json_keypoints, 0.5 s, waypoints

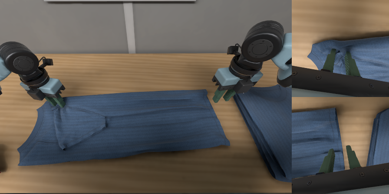R 493 -262 883, 0 0 -100, 17 -98 0, 30. L 514 340 823, 0 0 -100, -21 -98 0, 24. Base. Head 0 52. Camera 204 0 1258, 62 0 -79, 0 -100 0
{"right": {"points": [493.3, -261.7, 1002.6, 489.0, -236.9, 882.7, 497.7, -286.1, 882.6]}, "left": {"points": [514.2, 340.4, 942.7, 509.3, 318.7, 822.8, 518.4, 361.8, 822.7]}, "base": [0.0, 0.0, 0.000], "head": [-0.001, 0.908]}

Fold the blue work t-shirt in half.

{"right": {"points": [493.4, -261.6, 1002.3, 489.1, -236.8, 882.4, 497.8, -286.0, 882.3]}, "left": {"points": [516.1, 341.9, 960.5, 511.4, 314.6, 840.6, 520.0, 368.8, 840.5]}, "base": [-0.3, 0.0, 0.000]}
